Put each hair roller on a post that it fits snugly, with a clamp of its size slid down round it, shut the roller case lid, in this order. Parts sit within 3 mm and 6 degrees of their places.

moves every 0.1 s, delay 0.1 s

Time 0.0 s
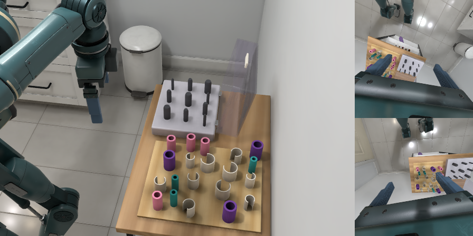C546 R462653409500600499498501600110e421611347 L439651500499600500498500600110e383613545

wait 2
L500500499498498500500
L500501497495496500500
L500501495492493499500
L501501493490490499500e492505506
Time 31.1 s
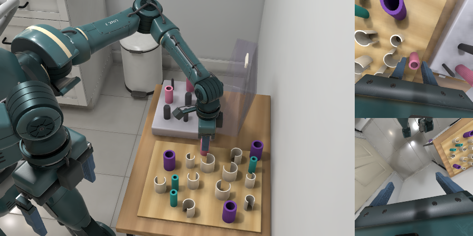C546 R456653346500600500551501586110e388611315 L522749460500600500507500600038e478670516

L500506500
L500502500
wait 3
L500501500500500500490
hold
hold
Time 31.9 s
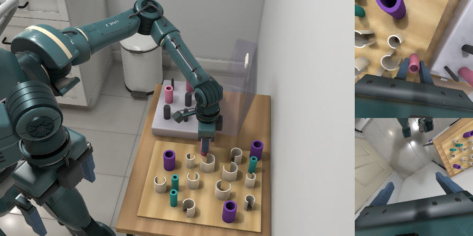C546 R456653346500600500551501586110e388611315 L521750460500600500507500600027e478671516

L500499500
L499494501
L499481502500501500500
L498468505
L494460511500502500500
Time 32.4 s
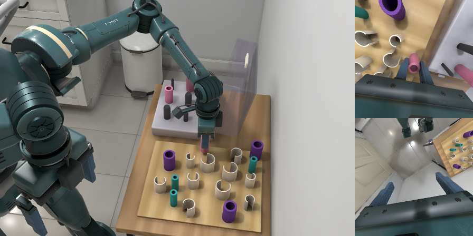C546 R456653346499600500551501586110e388611315 L521742461500600500508500600027e475669519

L490458519500503500500
L485463528500503501500
L481470535500503501500
L480479539500503500500
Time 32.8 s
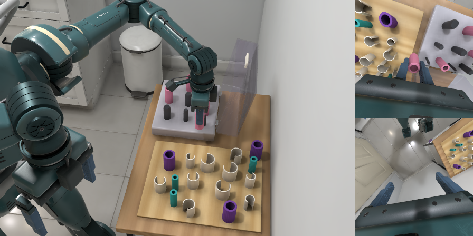C546 R456653346499600500551501586110e388611315 L515726472500600500512500599027e464666528

L480486539500503500500
L483493532
L488498522
L494501513
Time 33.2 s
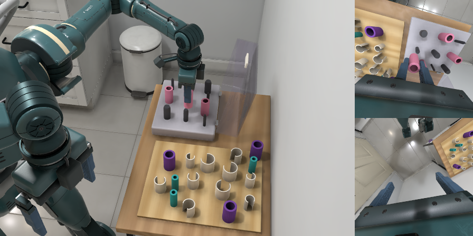C546 R456653346499600500551501586110e388611315 L508722486501600500515500599027e449665535

L498502505
L499503501
L500503500
Le501503501
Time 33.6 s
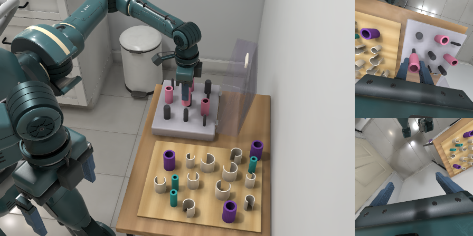C546 R456653346499600500551501586110e388611315 L507723488500600500515500599027e448665536

hold
L500500500500501500500
hold
hold
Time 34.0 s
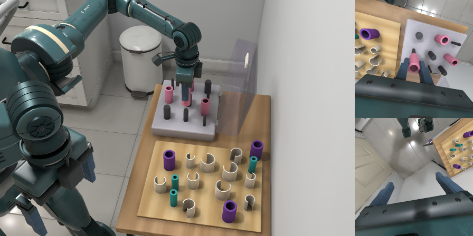C546 R456653346500600500551501586110e388611315 L507723488500600500516500599027e448665536

L500507500
L501514500
L501517500
L500518500
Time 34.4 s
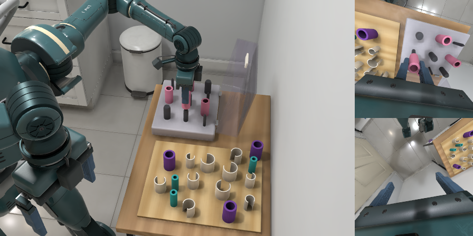C546 R456653346499600500551501586110e388611315 L507728488500600500516500599027e449665535

L499520500
L500523500
L500523500
L500520500500500500510
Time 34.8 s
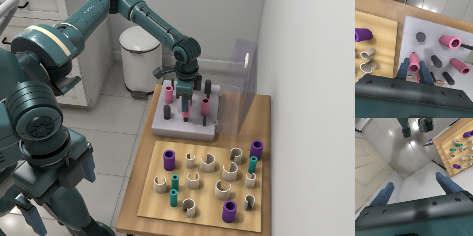C546 R456653346500600500551501586110e388611315 L507738488500600500516500599027e451665535

L500513500500500500509
L500507500
hold
hold
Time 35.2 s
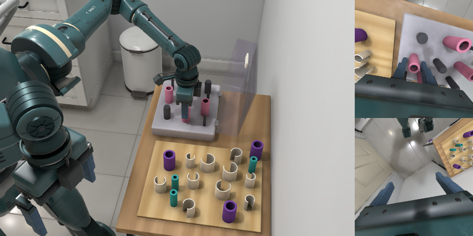C546 R456653346500600500551501586110e388611315 L507742488500600500516500599036e452665534

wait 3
L500497500
L500492500
L500482499
L499473497
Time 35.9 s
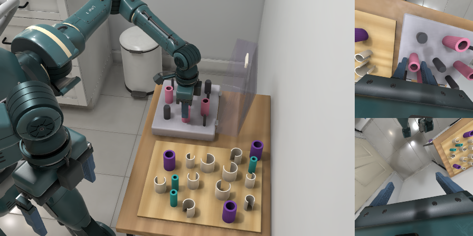C546 R456653346499600500551501586110e388611315 L507739488500600500516500599036e451665535

L498473488
L496479477500500500512
L493491463
L491501453
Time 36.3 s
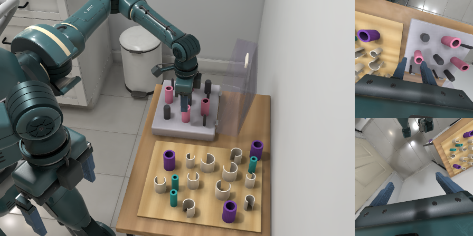C546 R456653346499600500551501586110e388611315 L506729480500600500516500599046e454665533

L489507448
L488510448
L485514452
L483517459
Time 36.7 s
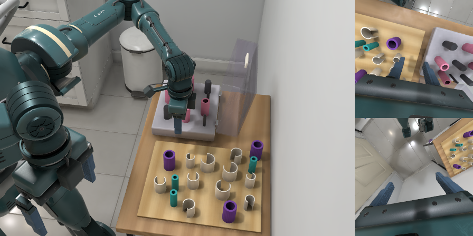C546 R456653346499600500551501586110e388611315 L499733456500600500516500599048e469667524

L485518470e522504482
L489518482e514502487
L494512491
L497507497
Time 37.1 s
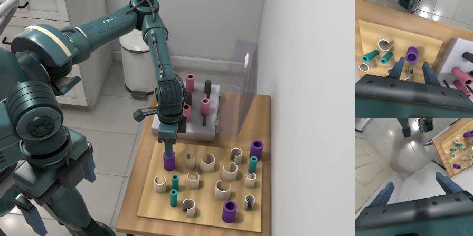C546 R456653346500600500551501586110e388611315 L494740447500600500516500599048e476669518

hold
hold
hold
L500508500
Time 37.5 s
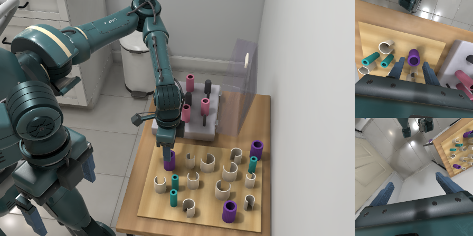C546 R456653346500600500551501586110e388611315 L494741446500600500516500599048e476669518

L500516500
L500520500
L500519500500500500480
L500513500
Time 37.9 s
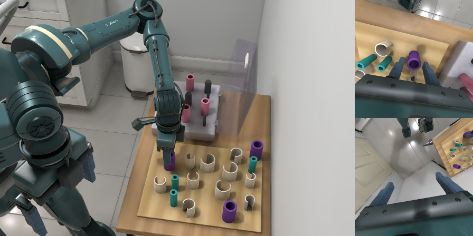C546 R456653346500600500551501586110e388611315 L494749446499600500516500599045e477671516

L500506500
hold
hold
hold
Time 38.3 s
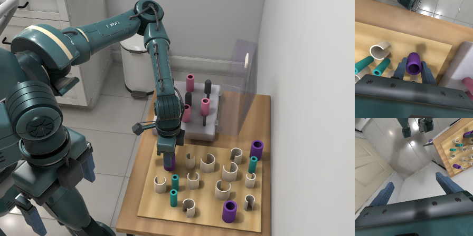C546 R456653346500600500551501586110e388611315 L494750446500600500516500599035e478672516

L500502500500500500490
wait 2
L500499500
L500494500
L501482502
L502470505
L504462511
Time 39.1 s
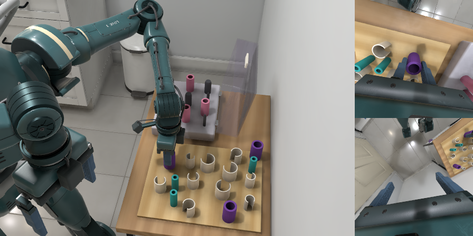C546 R456653346499600500551501586110e388611315 L494745447500600500516500599035e476670518

L507458517
L511460525
L513467533
L516475539
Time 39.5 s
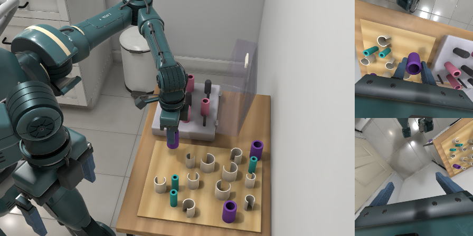C546 R456653346499600500551501586110e388611315 L498727456500600499516501599035e466666526

L518481543
L519487545
L519491546e479501512
L519493547e482502510
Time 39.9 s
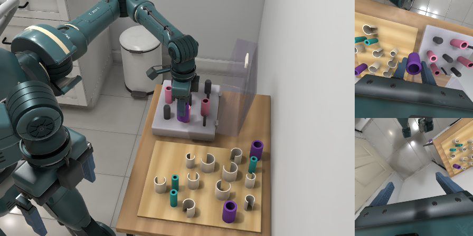C546 R456653346500600500551501586110e388611315 L506720475500600499516501599035e455665533

L520493548e485502508
L520494547e489500506
L520495546e493500503
L520497547e496500501
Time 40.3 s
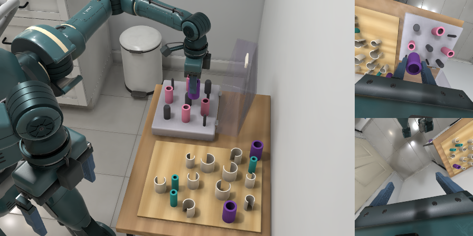C546 R456653346500600500551501586110e388611315 L515717496500600499516501599035e450666535

L519499546e500500500
L518503543e503500500
L517508539e505500499
L512512528e505500499
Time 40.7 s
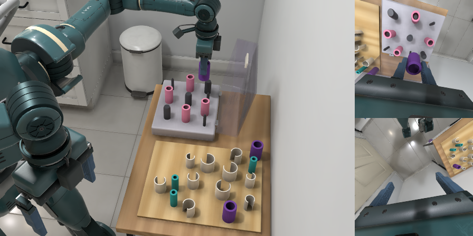C546 R456653346500600500551501586110e388611315 L523717515500600500516500599035e451666535

L507514516e504500499
L504511507500500500500
L501506501
L500503499
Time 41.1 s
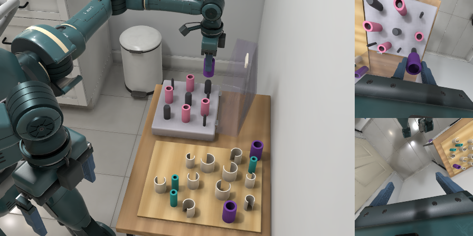C546 R456653346500600500551501586110e388611315 L526722522500600500516500599035e452666534

L500502499
L500502500
hold
hold
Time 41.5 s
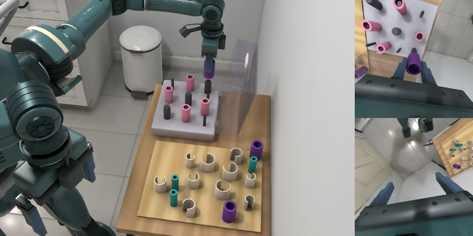C546 R456653346500600500551501586110e388611315 L526723522500600500516500599035e452666534

hold
L500507500
L500515501501500500500
L500518501
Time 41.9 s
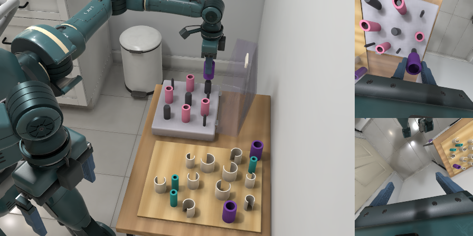C546 R456653346500600500551501586110e388611315 L526726522500600500516500599035e452666534

L500519500
L500521499
L500523500
L500522500
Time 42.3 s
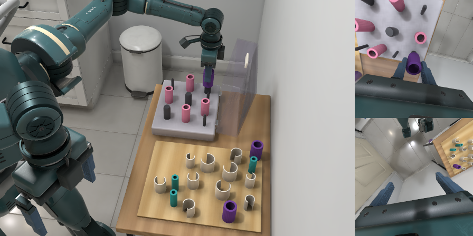C546 R456653346500600500551501586110e388611315 L526736522500600501516499599035e453666534

L500520500500500499510
L500513500500500499509
L500507500
hold
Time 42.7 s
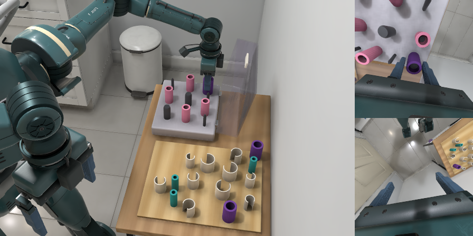C546 R456653346500600500551501586110e388611315 L526742522501600500516499599044e454666533

hold
hold
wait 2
L500497500
L500492500
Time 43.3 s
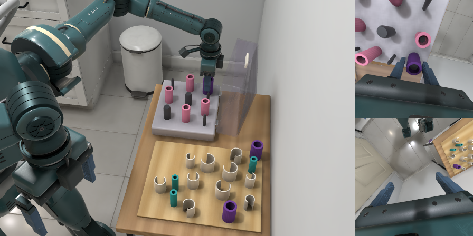C546 R456653346499600500551501586110e388611315 L526742522501600500516499599044e454666533

L500480500
L499468498
L496459491500501501500
Re500499500 L492456483500502501504e493503503
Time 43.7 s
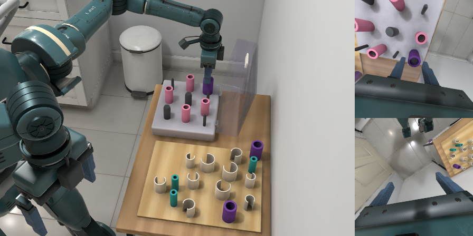C546 R456653346499600500551501586110e388611315 L526729520500600500516500599044e452665534

L488461473
L484469463500501500500
L481478458500502500500
L481486458
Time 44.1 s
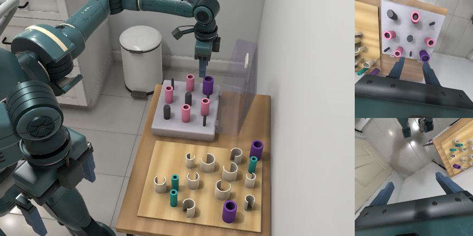C546 R456653346499600500551501586110e388611315 L518714503501600501519499598048e449666535

L485493465
L489498474
L494499485
L497496492
